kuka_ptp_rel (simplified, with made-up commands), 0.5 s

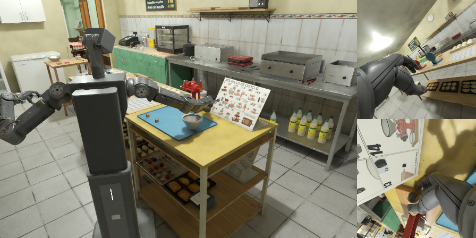R joints 14 59 0 43 101 -37 124, 508 -714 64, 99 -16 0, 1 1 -100, 25, tips 12 13 105, 12 65 106, 6 37 61, -8 33 53, -18 33 49. L joints -38 47 61 111 117 -56 -43, 379 472 255, 56 -35 -75, -73 21 -65, 45, tips 12 -10 105, 20 -68 105, 5 -68 105, -9 -34 56, -18 -32 50. Torso joints 802. Base. Camera -1202 -231 765, 90 -13 -42, -15 -99 -3

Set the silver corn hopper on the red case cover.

R: PTP_REL {A1 -3.88, A2 0.77, A3 2.64, A4 1.39, A5 1.78, A6 -0.22, A7 -0.87}
R: GRIP(26.9)
R: SET_thumb({thumb_x -0.1, thumb_y -0.9, thumb_z 0.0})
R: SET_index({index_x 0.0, index_y 0.9, index_z 0.0})
R: SET_middle({middle_x 0.0, middle_y 0.0, middle_z 1.1})
R: SET_ring({ring_x 0.0, ring_y 1.0, ring_z 1.0})
L: GRIP(44.9)
